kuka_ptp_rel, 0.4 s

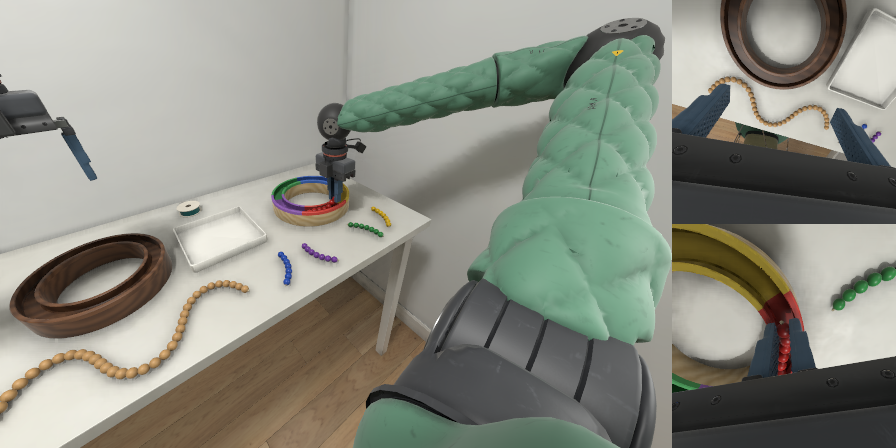R joints -3 113 -2 121 107 -74 121, 567 -540 71, 0 0 -100, -100 2 0, 13. L joints 112 28 -87 103 111 -98 77, 686 -9 261, 0 0 -100, 0 -100 0, 110. Torso joints 445. Camera 120 -68 431, 56 -60 -58, -73 -69 0

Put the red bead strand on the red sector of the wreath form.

R: PTP_REL {A1 0.39, A2 -0.28, A3 -0.71, A4 -0.08, A5 -0.35, A6 0.08, A7 -0.27}
R: GRIP(0.0)
